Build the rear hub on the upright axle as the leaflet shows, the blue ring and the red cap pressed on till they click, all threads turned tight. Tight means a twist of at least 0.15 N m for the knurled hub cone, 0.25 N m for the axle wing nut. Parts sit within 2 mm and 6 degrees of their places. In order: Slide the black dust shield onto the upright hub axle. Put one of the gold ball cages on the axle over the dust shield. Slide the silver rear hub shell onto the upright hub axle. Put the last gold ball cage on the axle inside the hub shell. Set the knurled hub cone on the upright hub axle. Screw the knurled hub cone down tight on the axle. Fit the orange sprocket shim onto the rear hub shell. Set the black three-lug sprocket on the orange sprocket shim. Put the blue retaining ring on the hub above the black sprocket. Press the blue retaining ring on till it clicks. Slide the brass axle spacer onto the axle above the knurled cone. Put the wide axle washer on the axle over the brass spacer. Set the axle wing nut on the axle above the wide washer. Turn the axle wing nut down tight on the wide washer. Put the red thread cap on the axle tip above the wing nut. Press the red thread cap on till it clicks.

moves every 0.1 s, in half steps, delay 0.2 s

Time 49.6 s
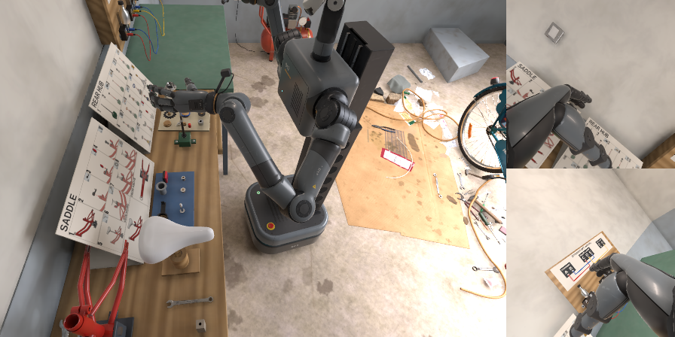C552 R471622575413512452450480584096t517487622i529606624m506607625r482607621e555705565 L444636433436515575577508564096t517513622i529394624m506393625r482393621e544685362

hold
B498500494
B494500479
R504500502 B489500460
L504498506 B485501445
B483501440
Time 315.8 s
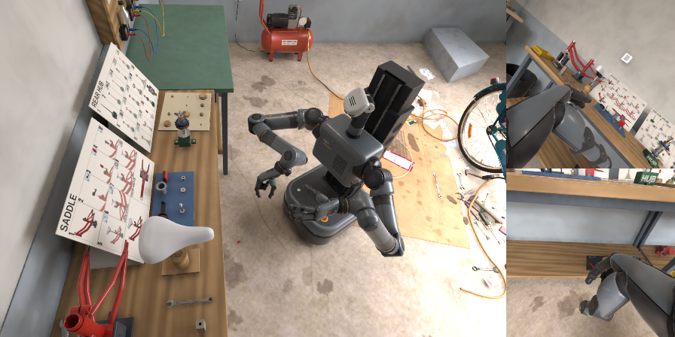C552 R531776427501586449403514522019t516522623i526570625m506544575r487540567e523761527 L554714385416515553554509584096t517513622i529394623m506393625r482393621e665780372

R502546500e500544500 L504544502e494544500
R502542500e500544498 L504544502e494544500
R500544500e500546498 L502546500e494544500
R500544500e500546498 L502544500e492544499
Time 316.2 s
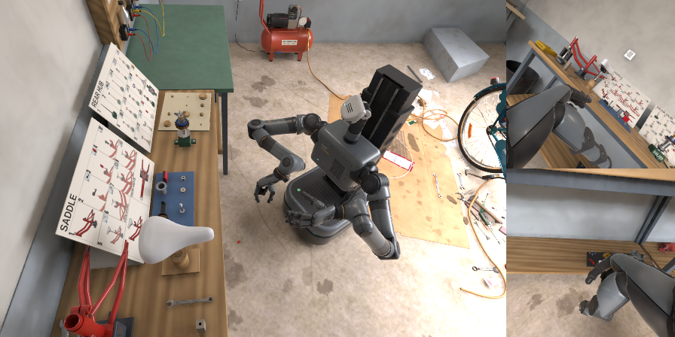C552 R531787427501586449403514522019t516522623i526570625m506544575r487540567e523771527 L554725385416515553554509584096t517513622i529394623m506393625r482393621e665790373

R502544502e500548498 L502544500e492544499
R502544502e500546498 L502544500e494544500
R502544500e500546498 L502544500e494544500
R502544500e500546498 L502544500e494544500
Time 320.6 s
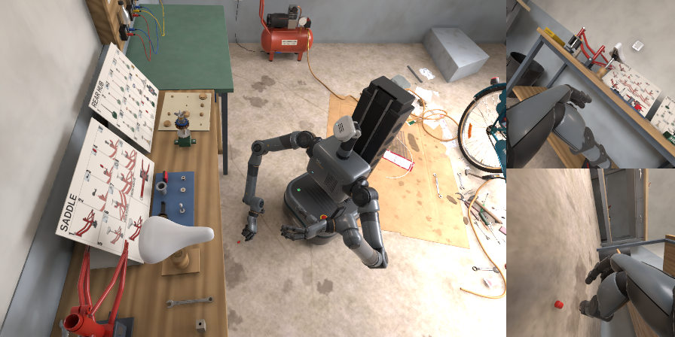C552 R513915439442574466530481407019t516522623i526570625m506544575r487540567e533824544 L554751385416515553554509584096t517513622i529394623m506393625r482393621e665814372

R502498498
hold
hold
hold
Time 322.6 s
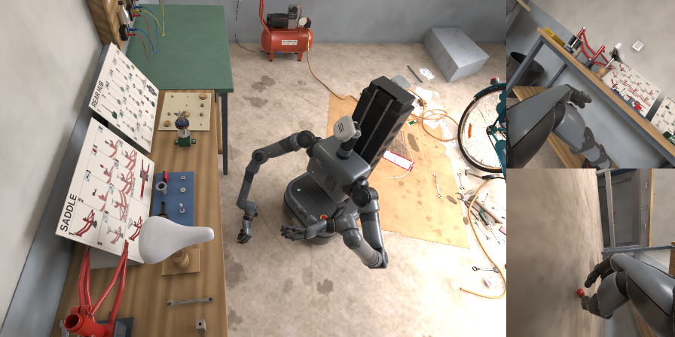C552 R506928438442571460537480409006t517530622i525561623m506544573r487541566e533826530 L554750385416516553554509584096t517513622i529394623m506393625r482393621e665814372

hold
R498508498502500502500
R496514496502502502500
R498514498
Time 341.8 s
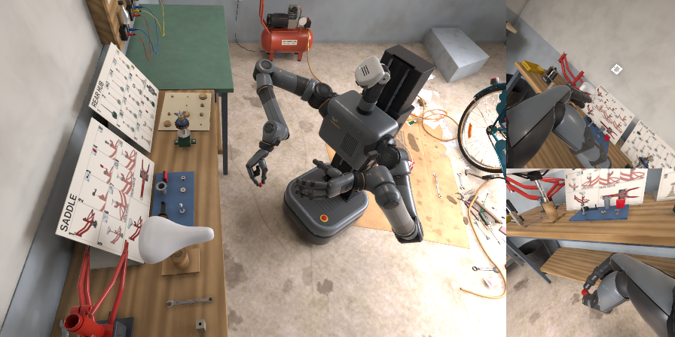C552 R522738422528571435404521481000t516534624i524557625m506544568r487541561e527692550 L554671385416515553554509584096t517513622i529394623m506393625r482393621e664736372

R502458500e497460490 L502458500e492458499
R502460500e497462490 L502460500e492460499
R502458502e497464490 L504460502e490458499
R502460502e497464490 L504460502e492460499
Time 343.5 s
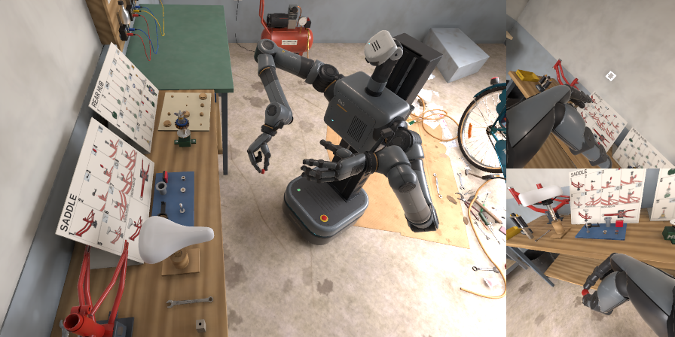C552 R523717422528571435404521481000t515534623i524557625m506544568r487541561e527669550 L554650385416515553554509584096t517513622i529394623m506393625r482393621e665714372

R502454502e497462490 L504456502e488456497
R502448500e497458490 L502448502e486450495
R502454500e497460490 L502454500e486454497
R504460500e497464490 L504460500e488460499
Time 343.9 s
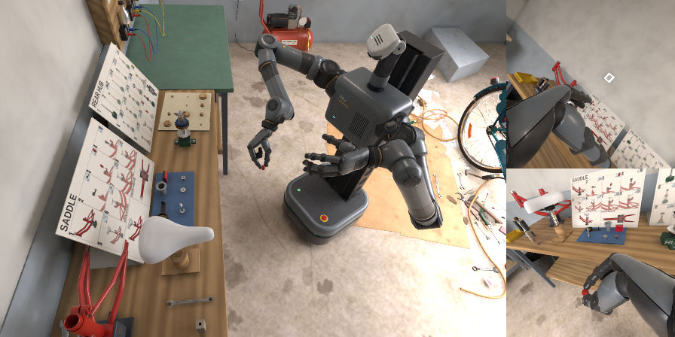C552 R522708422528571435404521481000t515534623i524557625m506544568r487541561e527661550 L554642385416515553554509584096t517513622i529394623m506393625r482393621e665704372

R502464502e495468490 L504464502e490464499
R502462502e495466490 L504462502e490460499
R502460502e495462490 L504460502e490458499
R504458500e495460488 L504458500e490456499
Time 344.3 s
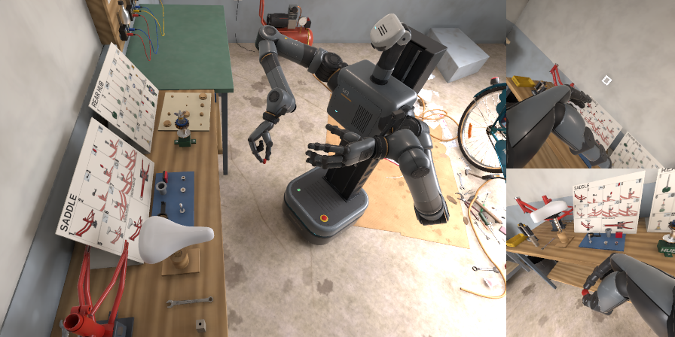C552 R522699422528571435404521481000t515534623i524557625m506544568r487541561e527652551 L554632385416515553554509584096t517513622i529394623m506393625r482393621e665696372

R504458500e495460488 L504458500e490456499
R504458500e495460488 L504458500e490458499
R502458502e495462490 L504458502e490458499
R502460502e495462490 L504460502e490458499
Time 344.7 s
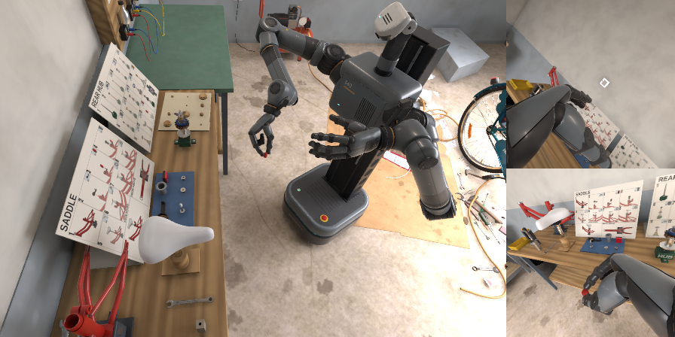C552 R523690422528571435404521481000t515534623i524557625m506544568r487541561e527643550 L554623385416515553554508584096t517513622i529394623m506393625r482393621e665686372

R502458502e497460488 L502458500e490456499
R502458500e497460488 L504458500e488456499
R502460500e495464488 L504460500e488460499
R504462502e495464488 L504462502e490460499
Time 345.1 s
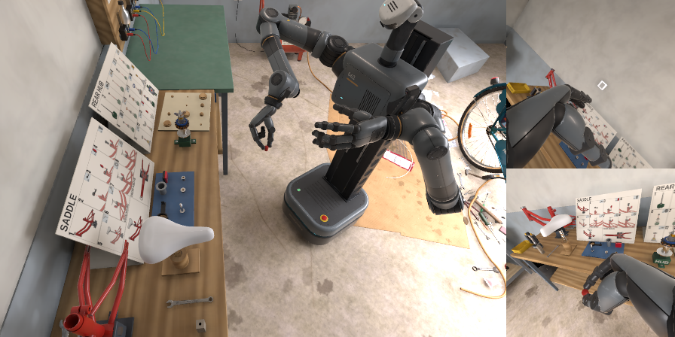C552 R522680422528571435404521481000t515534623i524557625m506544568r487541561e527633550 L553614385416515553554509584096t517513622i529394623m506393625r482393621e665677372

R504470502e495466488 L504470502e492464501
R502478502e495476488 L504478500e492474501
Re495490488
R502498500
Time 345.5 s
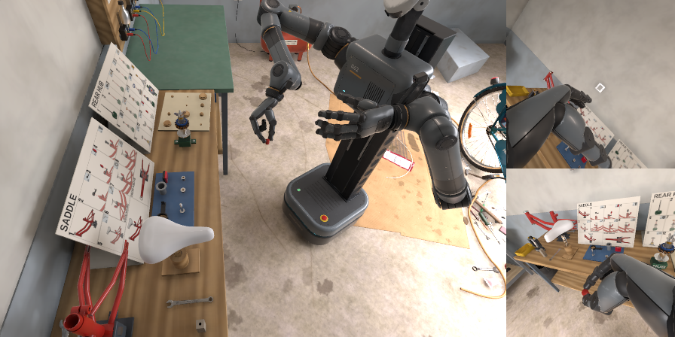C552 R522673422528571435404521480000t515534623i524557625m506544568r487541561e527626550 L554607385416516553554509584096t517513622i529394623m506393625r482393621e665670372

hold
hold
hold
hold
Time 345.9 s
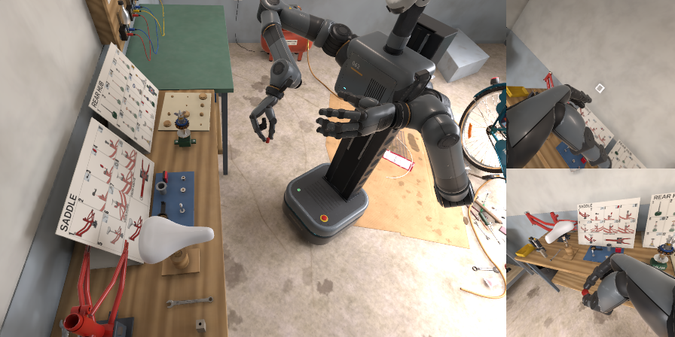C552 R522672422528571435404521481000t515534623i524557625m506544568r487541561e527625550 L554606384416516553554508584096t517513622i529394623m506393625r482393621e666670372

B506500493
B516500481
R498504500 L498502500 B528499463
L490506497 B539498445
R492506503 L488506501 B549496433
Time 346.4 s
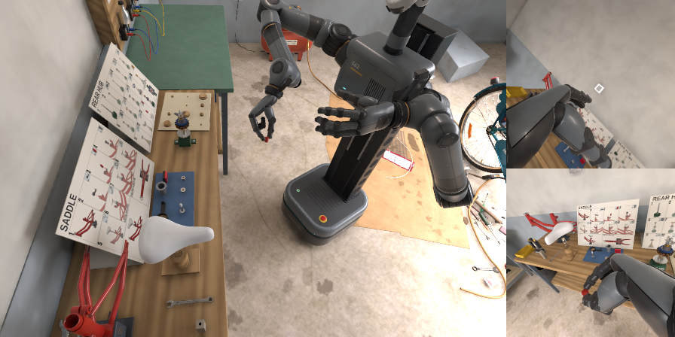C552 R518672423527571435404520483000t515534623i524557625m506544568r487541561e524625551 L549605384417515554556509582096t517513622i529394623m506393625r482393621e656670368

B555495426
Rt500505499 B560495422
R482512495 L479510492 B561494423
R490506497500502498500t501505499 B562494425
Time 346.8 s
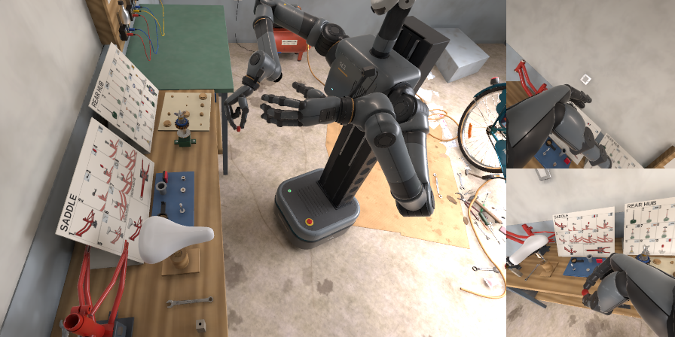C552 R489671438513571431402520501000t515534623i524557625m506544568r487541561e517626562 L512605395429515569571510570096t517513622i529394623m506393625r482393621e608670358

B558495430
R510494507 B550496441
B540496452
R506496496 B530497465
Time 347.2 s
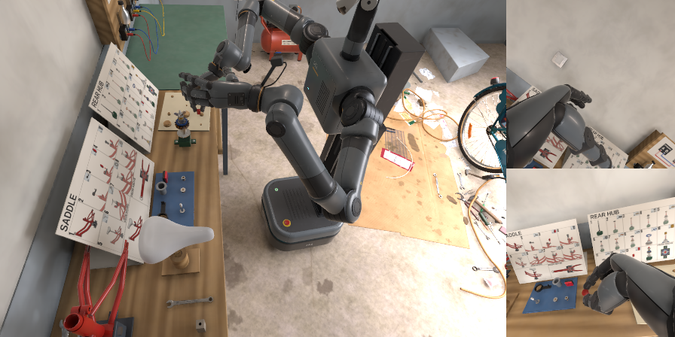C552 R454673461499571429405521523000t514534623i524557625m506544568r487541561e511626576 L467606413446515583584508553096t517513622i529394623m506393625r482393621e558670356

L506498494 B519498482
L506498494
R508496495 L510496495
R510494495500498502500
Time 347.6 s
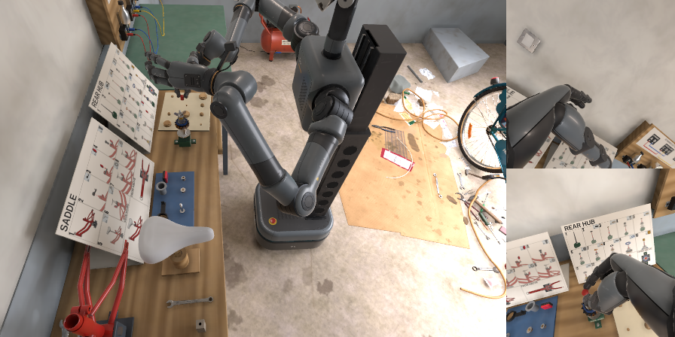C552 R442673473492571430408521532000t515534623i524557625m506544568r487541561e509626580 L450606425454516587589508545096t517513622i529394623m506393625r482393621e541670358

hold
R496502504
hold
hold
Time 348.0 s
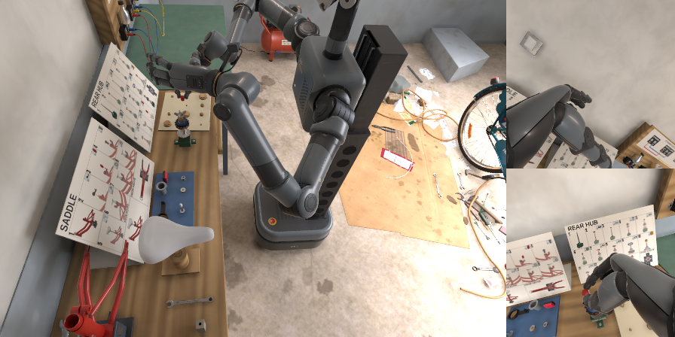C552 R444672471493571430407521530000t515534623i524557625m506544568r487541561e509626580 L453606423453515587588509546096t517513622i529394623m506393625r482393621e542670358

hold
hold
hold
R498508498498514498500 B500500500
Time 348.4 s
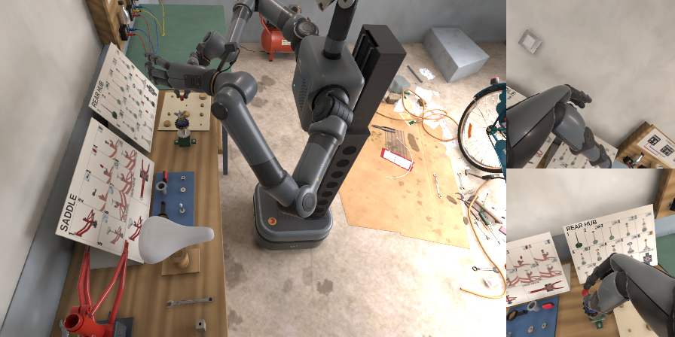C552 R444672472492571429407521531000t515534623i524557625m506544568r487541561e509626580 L452606424454515587589509546096t517513622i529394623m506393625r482393621e541670358

R498514496498530498500
R499514492498536498500t502505499
R497512492498536500500
R497514492498538500500
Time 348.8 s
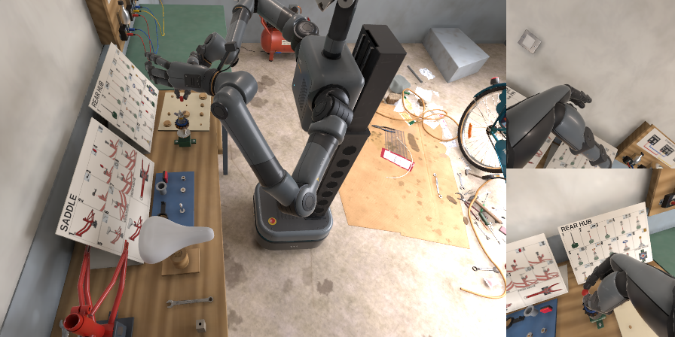C552 R443674472484570430413522543000t515534623i524557625m506544568r487541561e506628577 L452606424454515587589509545096t517513622i529394623m506393625r482393621e541670358

R497516492498538498500
R499514492498536498500t502505499
R499514492498532498500e473526466
R498516496498520500500e482536475
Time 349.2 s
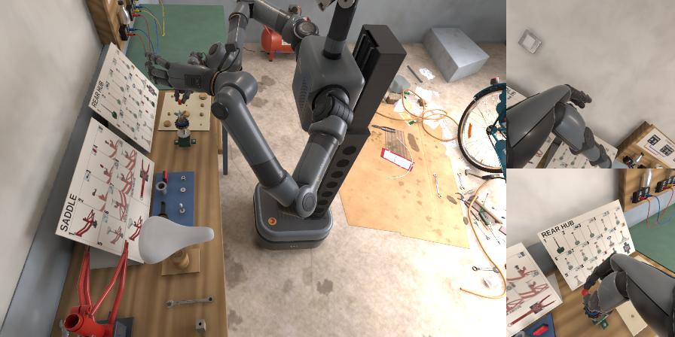C552 R442678470466569436428525565000t515534624i524557625m506544568r487541561e499631569 L452606424454515587589509546096t517513622i529394623m506393625r482393621e541670358

R500520498e492532493
R500516500500502500500e496524496
R500512502e498524502
hold
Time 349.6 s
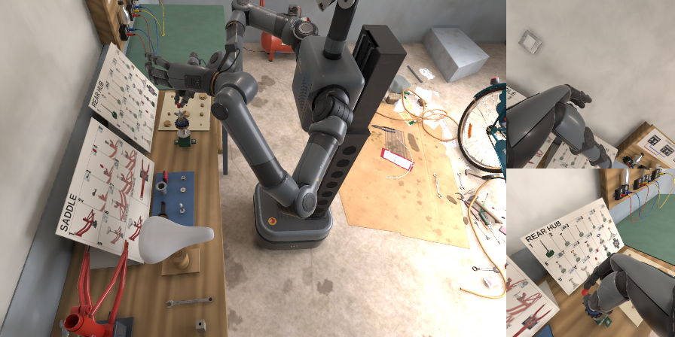C552 R441681469459569440437526573000t515534624i524557625m506544568r487541561e497638566 L452606424454515587589509546096t517513622i529394623m506393625r482393621e541670358

hold
hold
hold
hold
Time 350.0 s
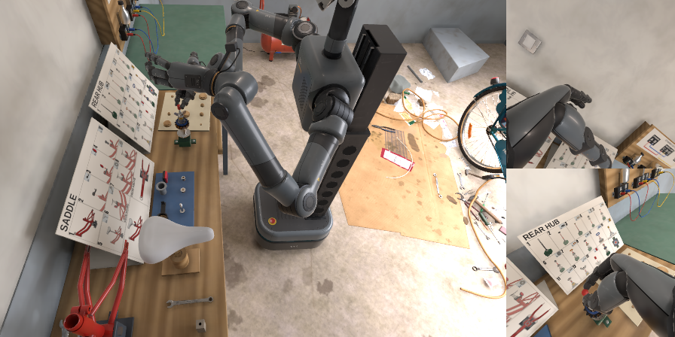C552 R441682469459569440437526573000t515534624i524557625m506544568r487541561e497640567 L452606424454515587589509546096t517513622i529394623m506393625r482393621e541670358

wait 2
R500502500
R500506502e500518502
R500508502e500524502
R500508500e500524500
R500506500e500522498
Re500520498
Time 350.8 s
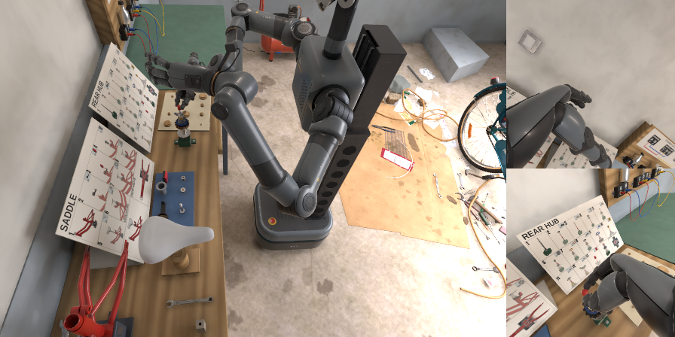C552 R441683470459569440437526573000t515534624i524557625m506544568r487541561e497644567 L452606424454515587589509546096t517513622i529394623m506393625r482393621e541670358

R502504500
R502506500e502518502
R500502500e502520500
R500504500e502526498
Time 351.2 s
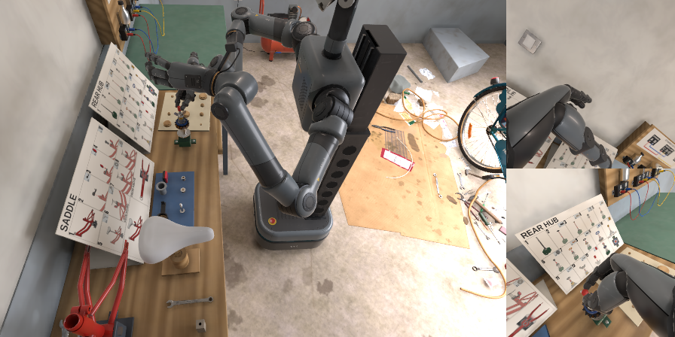C552 R441685470459569440437526573000t515534624i524557625m506544568r487541561e497647567 L452606424454515587589509546096t517513622i529394623m506393625r482393621e541670358

R500504500e502522498
Re502516500
R500502500
hold
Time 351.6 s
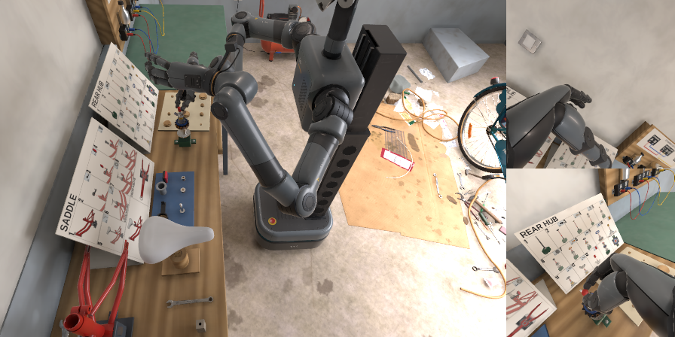C552 R441685470459569440437526573000t515534624i524557625m506544568r487541561e498652567 L452606424454515587589509546096t517513622i529394623m506393625r482393621e541670358

hold
R500502500e502512500
R500502500e504520502
R500502500e502518498
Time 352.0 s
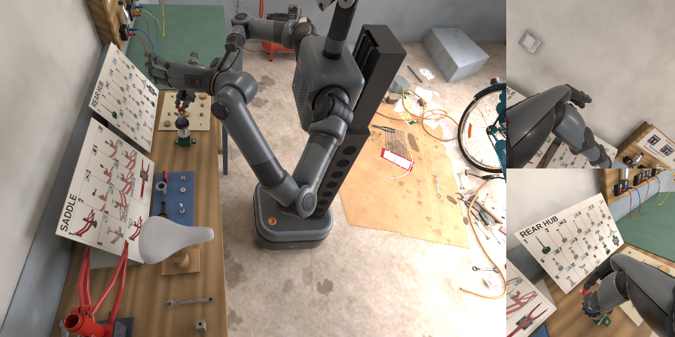C552 R441686470459569440437526573000t515534624i524557625m506544568r487541561e498653567 L452606424454515587589509546096t517513622i529394623m506393625r482393621e541670358

R500504500e502520496
R500502498e504524498
R502504500e504522498
R502504500e504518500
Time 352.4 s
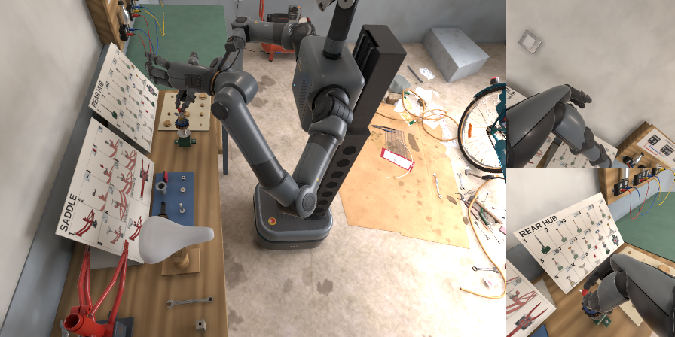C552 R441686470459569440437526573000t515534624i524557625m506544568r487541561e499658566 L452606424454515587589509546096t517513622i529394623m506393625r482393621e541670358

Re504518498
R500502498
hold
hold
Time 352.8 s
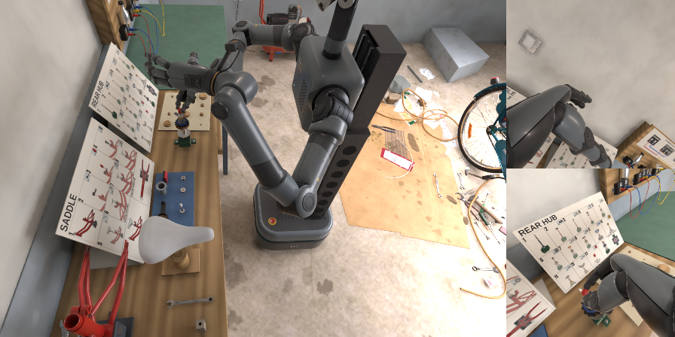C552 R441687470459569440437526573000t515534624i524557625m506544568r487541561e499661566 L452606424454515587589509546096t517513622i529394623m506393625r482393621e541670358

hold
Rt501502500i500497499
Rt500499500i500499500
Ri500501500
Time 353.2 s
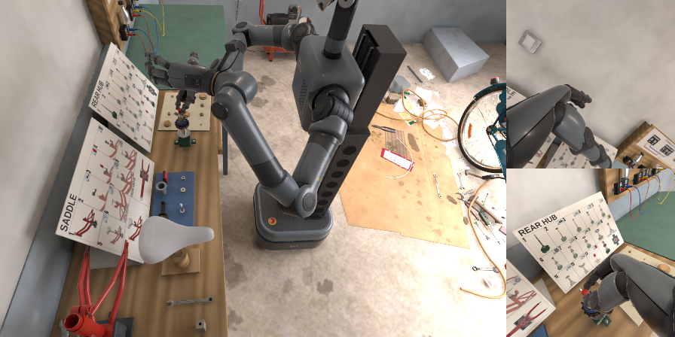C552 R441687470459569440437526573000t515534624i524557625m506544568r487541561e499661566 L452606424454515587589509546096t517513622i529394623m506393625r482393621e541670358

Rt500498500i500502500
R500500500t500498500i500502500
Rt500497500i500503500
Rt501496500i501505500m500500503r500500502
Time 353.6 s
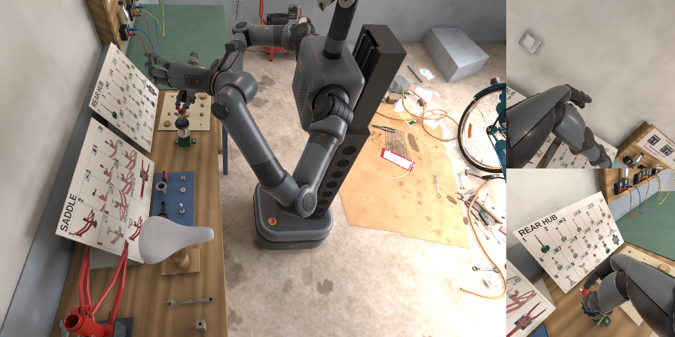C552 R441687470459569440437526573003t515532624i525560626m506544568r487541561e499661566 L452606424454515587589509546096t517513622i529394623m506393625r482393621e541670358

Rt501497500m500500504r500499504
Rt501499500i500502500m500500505r500499504
Rt501500500r500500503
Rm500500502r500500502
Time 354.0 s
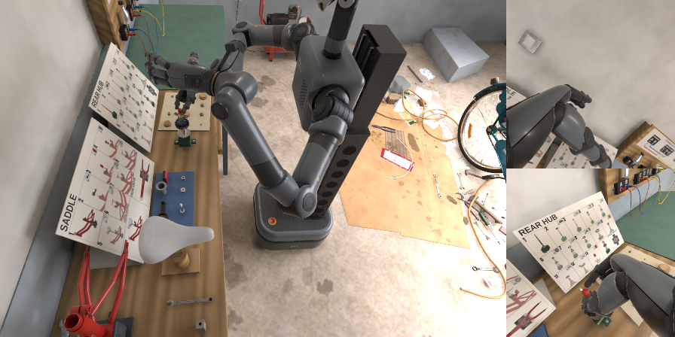C552 R441687470459569440437526573009t516529624i525564626m506544572r487540564e499661566 L452606424454515587589509546096t517513622i529394623m506393625r482393621e541670358

Rm500500501
Rm500500501
R498502496
hold
R498500498
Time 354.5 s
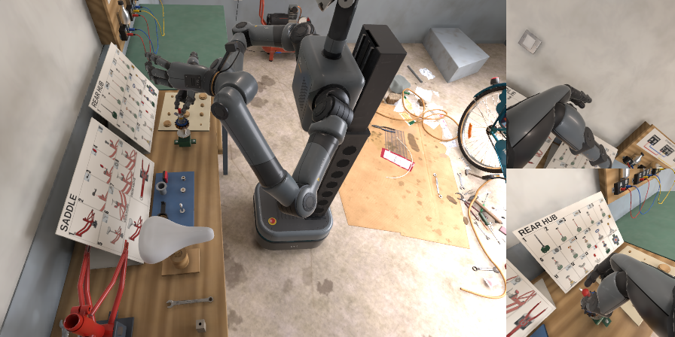C552 R441687469459569440437526573008t516529624i525564626m506544575r487540566e499661565 L452606424454515587589509546096t517513622i529394623m506393625r482393621e541670358

hold
R500500500
hold
Rt500506500i499493500
hold
Rt500506500i499492499
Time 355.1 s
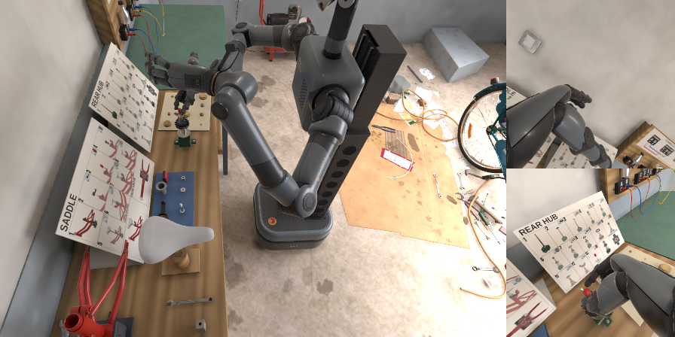C552 R440687469459569440437526573007t516530624i525563626m506544575r487540566e499661565 L452606424454515587589509546096t517513622i529394623m506393625r482393621e541670358

Rt500501500i499494499
Rt501508497i499490496m500500499r500500499
Rt502516494i498484493m500500497r500500497
Rt503518493i499482492
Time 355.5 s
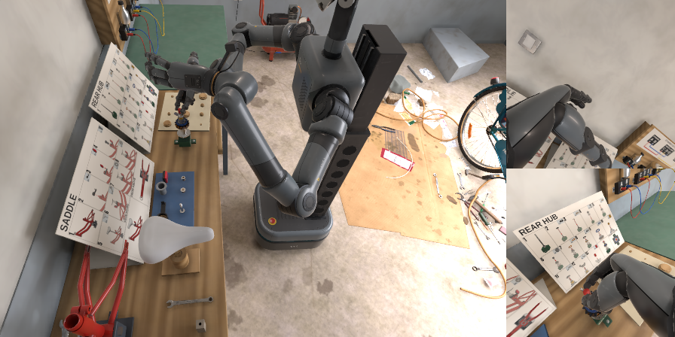C552 R440687469459569440437526573001t516533624i524557626m506544575r487540566e499661565 L452606424454515587589509546096t517513622i529394623m506393625r482393621e541670358

Rm500500497r500500497
Rm500500497r500500497
Rm500500497r500500497
Rt505517494i499482492m500500497r500500497
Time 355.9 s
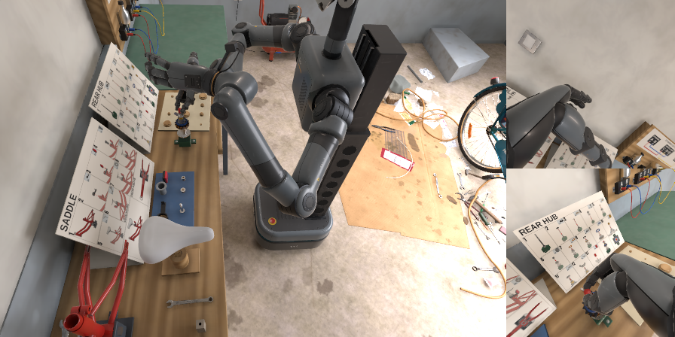C552 R440687469459569440437526573000t515535623i524557625m506544571r487540562e499661565 L452606424454515587589509546096t517513622i529394623m506393625r482393621e541670358

hold
Rt505518494i499481492m500500497r500501497
R502502500i498481491m500500497
R502508500t505519494i498480491m500500497e502514496
R502514500m500501498r500501499e506524498
R502518500e508528499
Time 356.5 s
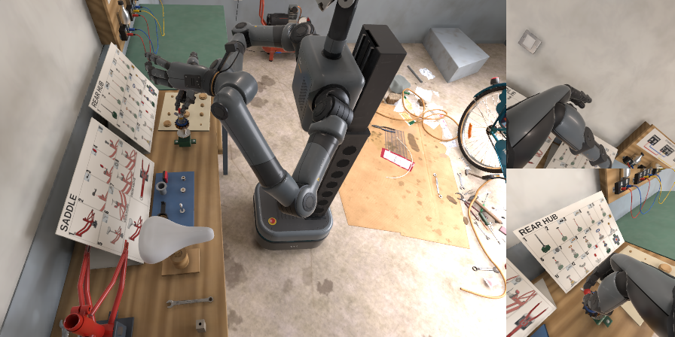C552 R440687469459569440437526573000t515535623i524557625m506544566r487541558e499662565 L452606424454515587589509546096t517513622i529394623m506393625r482393621e541670358

R502518500e506522496
hold
hold
R500508500
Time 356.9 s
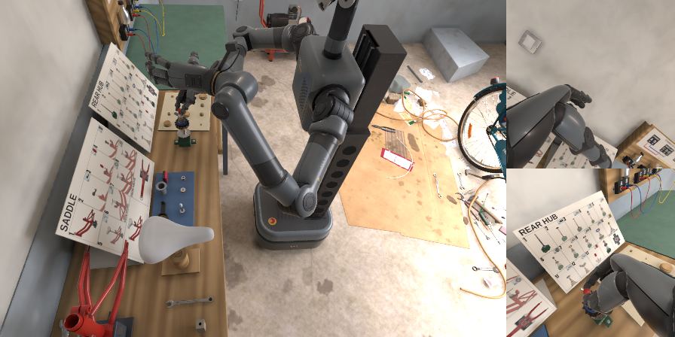C552 R440688469458568440437526573000t516535623i524557625m506545564r487542557e500666564 L452606424454515587589509546096t517513622i529394623m506393625r482393621e541670358

R500502500
R500498500
R502494500
R502494500
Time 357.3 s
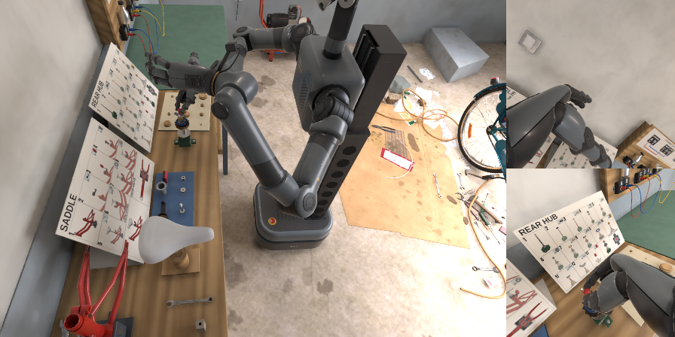C552 R440688469458568440437526573000t515535623i524557625m506545564r487542557e500665564 L452606424454515587589509546096t517513622i529394623m506393625r482393621e541670358

hold
hold
R502494500t503509497i499490496
Rt501500500i500499500
R502492500t500499500i500501500
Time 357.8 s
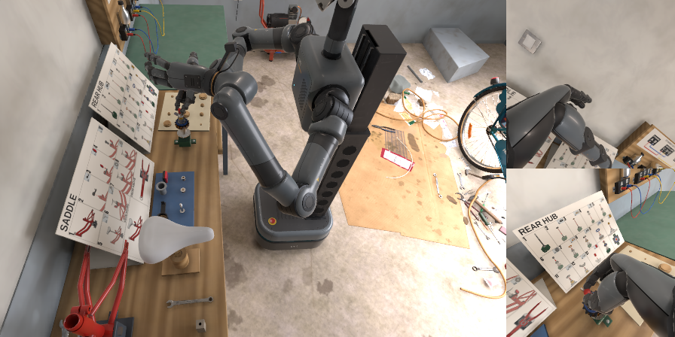C552 R440688469459569440437526573000t515535623i524557625m506545564r487542557e500665564 L452606424454515587589509546096t517513622i529394623m506393625r482393621e541670358

R502490500t500498500i500501500
R508486505t500498500i500501499
R513480507t500497500i500502499
R523474514t501492500i501509499m500499504r500499503
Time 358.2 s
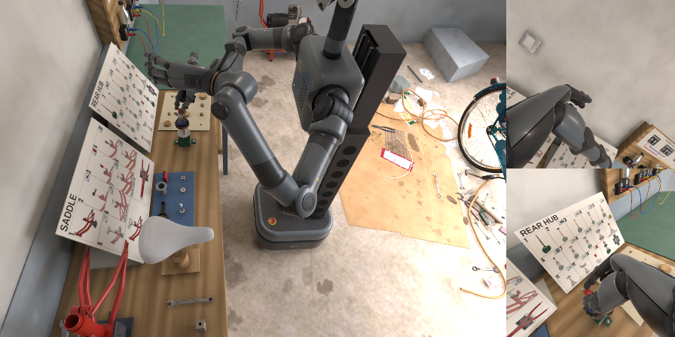C552 R440686469459569440437526573002t514533623i525560626m506545564r487542557e500665564 L452606424454515587589509546096t517513622i529394623m506393625r482393621e541670358

R533472519t501487500i501513500m500500506r500499505
R544474525t502487500i501513500m500500506r500499505e514488531
R550480530m500500506r500499506e517488533
R546484528m500499505e518492531
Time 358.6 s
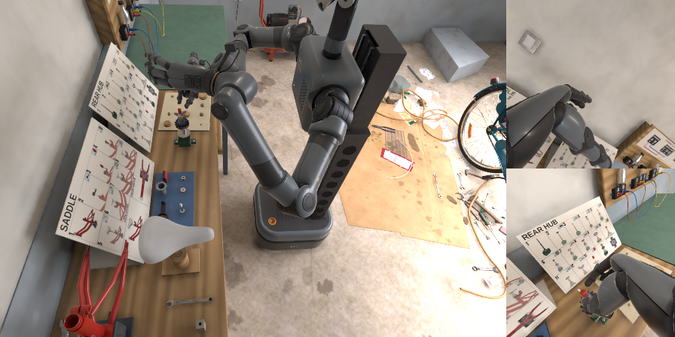C552 R446680472459569440437526573017t515523623i526569625m506544569r487541561e502663568 L452606424454515587589509545096t517513622i529394623m506393625r482393621e541670358

R539486521r500500504
R523494512500500498500m500500502
R508498505
hold
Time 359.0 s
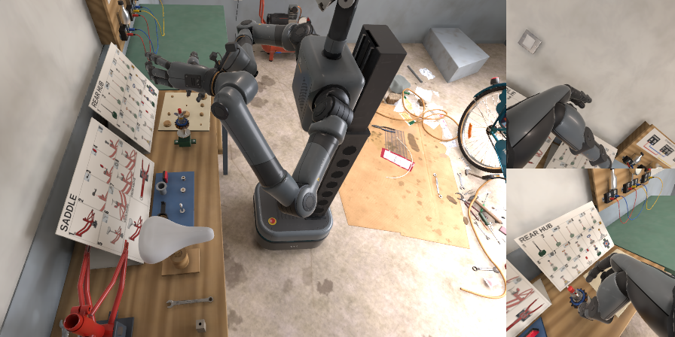C552 R456677478459569440437526573025t516517623i526575625m506543574r487540566e505662573 L452606424454515587589509545096t517513622i529394623m506393625r482393621e541670358

hold
hold
hold
hold
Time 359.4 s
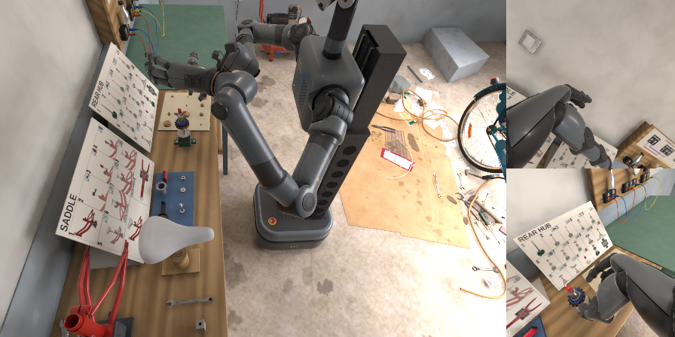C552 R456677478459569440437526573026t516517623i526575625m506544575r487540567e505662573 L452606424454515587589509546096t517513622i529394623m506393625r482393621e541670358

hold
hold
hold
hold
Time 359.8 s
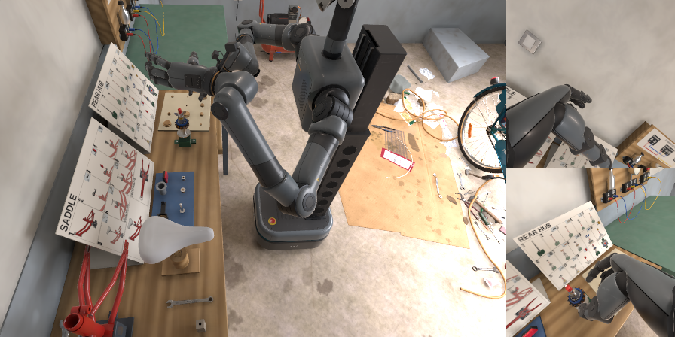C552 R456677478459569440437526573026t516517623i526575625m506544575r487540567e505662573 L452606424454515587589509546096t517513622i529394623m506393625r482393621e541670358

hold
hold
